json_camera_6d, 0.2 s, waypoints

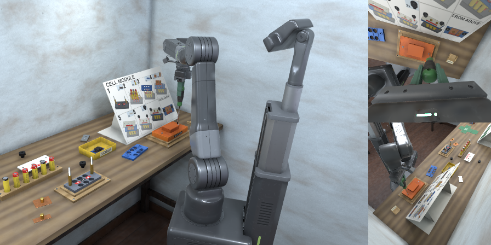R -19 -146 1664, -10 91 41, 24 -38 89, 31. Base. Camera 1587, 8 -91 -41
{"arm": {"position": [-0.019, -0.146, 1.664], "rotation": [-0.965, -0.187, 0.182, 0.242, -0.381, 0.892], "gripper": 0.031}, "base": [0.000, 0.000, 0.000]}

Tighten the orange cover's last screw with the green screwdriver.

{"arm": {"position": [-0.015, -0.142, 1.665], "rotation": [-0.815, -0.303, 0.494, 0.573, -0.294, 0.765], "gripper": 0.022}, "base": [0.000, 0.000, 0.000]}
